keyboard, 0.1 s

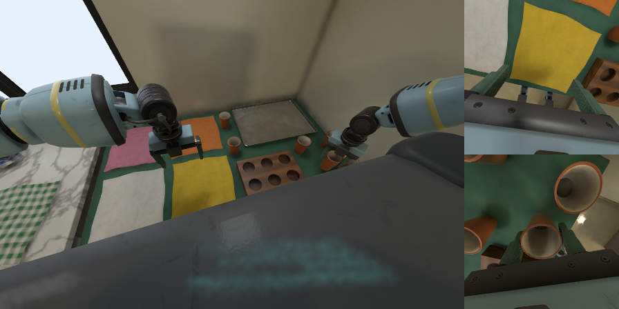R 408 527 351, 0 100 0, 73 0 -68, 59. L -161 418 280, 0 100 0, 96 0 29, 110. Base. Camera 608, 0 81 58, 100 0 0

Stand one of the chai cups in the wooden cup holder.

R> a3 r13 s1 x3
